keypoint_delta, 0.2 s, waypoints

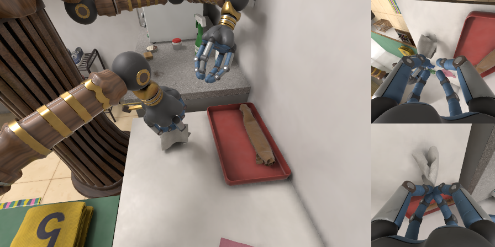R -57 452 416, 24 92 29, 70 -38 60, 5, tips 0 -14 175, 11 1 173, 0 11 173, -6 -2 171. L 58 360 569, -40 74 -54, 45 67 59, 29, tips 0 24 179, 24 0 179, 0 -24 179, -24 0 179. Base. Camera 1419, -4 74 68, 100 5 0

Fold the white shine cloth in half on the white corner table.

R513488501502499501495504495t500510494i483499489m500485490r512502492 L500500500502503503498497498t500500500i500500500m500500500r500500500 B500500500
